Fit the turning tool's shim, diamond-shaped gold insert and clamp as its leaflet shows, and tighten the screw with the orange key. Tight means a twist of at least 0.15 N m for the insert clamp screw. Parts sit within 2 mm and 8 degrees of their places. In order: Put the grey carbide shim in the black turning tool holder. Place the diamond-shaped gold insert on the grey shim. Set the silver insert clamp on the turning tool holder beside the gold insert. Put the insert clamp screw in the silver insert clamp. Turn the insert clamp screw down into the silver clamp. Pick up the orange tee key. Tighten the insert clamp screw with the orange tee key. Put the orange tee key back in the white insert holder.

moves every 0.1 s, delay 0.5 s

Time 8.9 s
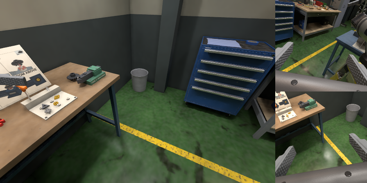C536 R563510286451547573579488561110e619549232 L436530290596519518519497402110e384571231 E482537

B500500483
B500500483
B500500483
B500500483
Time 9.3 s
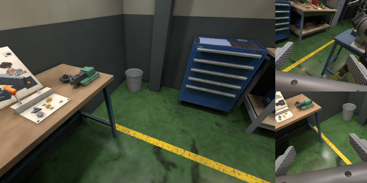C536 R563510286451547573579488561110e619549233 L436530290596519518519497402110e384571230 E482537

B500500483
B500500484
B500500485
B500500485
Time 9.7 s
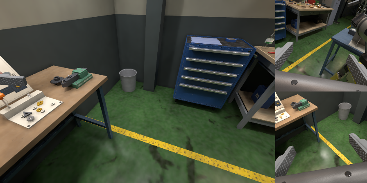C536 R563510286451547573579488561110e619549232 L436530290596519518519497402110e384571231 E482537

B500500486
B500500487
B500500488
B500500489
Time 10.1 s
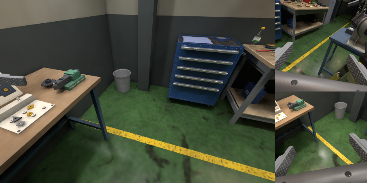C536 R563510286451547573579488561110e619549232 L436530290596519518519497402110e384571231 E481537

B500500491
B500500492
B500500493
B500500494
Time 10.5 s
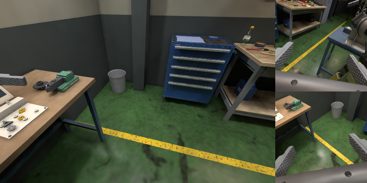C536 R563510286451547573579488561110e619549232 L436530290596519518519497402110e384571231 E481537

B500500496
B500500498
hold
hold
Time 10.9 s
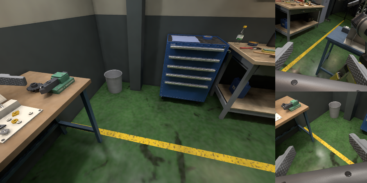C536 R563510286451547573579488561110e619549232 L436530290596519518519497402110e384571230 E481537

hold
hold
hold
hold
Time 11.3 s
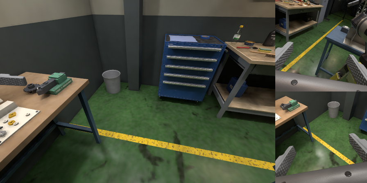C536 R563510286451547573579488561110e619549233 L436530290596519518519497402110e384571230 E482537

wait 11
E506499
E527495
E558489
E591482
E617477
E632474
E632474
E617477
E589483
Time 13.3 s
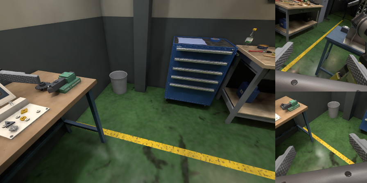C535 R571511275462547580587488548110e618550214 L446531298598519503504497400110e386572246 E490535

E553490
hold
hold
hold
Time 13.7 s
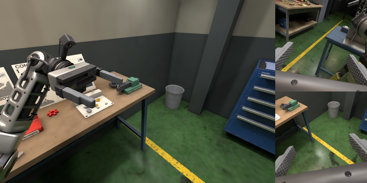C528 R585513227510547588599488495110e592552150 L492533313585519451450497413110e413575301 E522529

hold
hold
hold
hold
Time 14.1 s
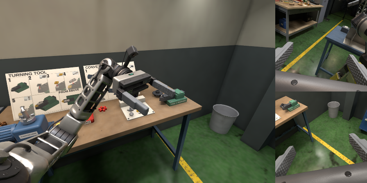C526 R582514205531547583595488471110e571554129 L513535311571519432431497428110e433576319 E536526

B505500497
B514500492
B525500486
B534499480
B542499475
B550499471
